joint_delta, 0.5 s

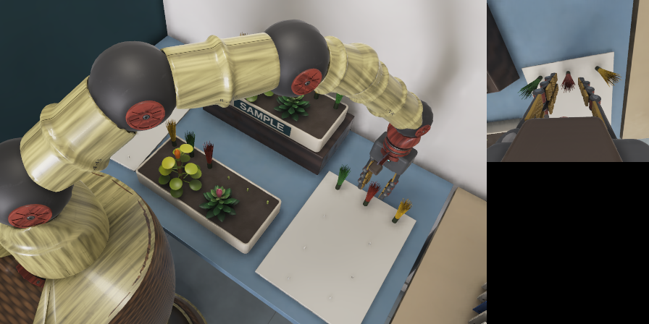R joints 32 54 30 50 0 46 -25, 656 -396 101, -1 0 -100, -13 -99 0, 46. Torso joints 377. Base. Camera -54 -436 1053, 48 32 -82, 58 -81 3

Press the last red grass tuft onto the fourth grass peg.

R499499502502494495505460
